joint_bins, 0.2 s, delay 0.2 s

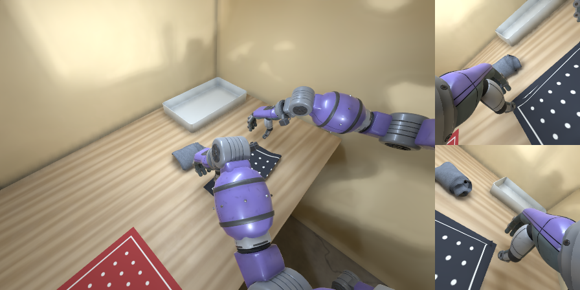R joints 76 17 -50 73 28 -64 29, 656 -63 67, 5 1 -100, 98 21 5, 47, tips 15 16 124, 21 78 125, 4 78 125, -13 79 122. L joints 57 21 -20 92 18 -84 22, 591 204 67, -7 0 -100, -100 -6 7, 30, tips 15 -25 125, 21 -69 125, 4 -70 125, -12 -70 121. Torso joints 441. Base. Camera 280 409 596, 56 -41 -72, -57 -82 2

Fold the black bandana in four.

112 143 134 146 118 143 134 132 128 128 128 128 128 128 128 128 128 128 128 128 124 134 127 132 147 133 104 79 128 128 128 128 128 128 128 128 128 128 128 128 128 128 128 128
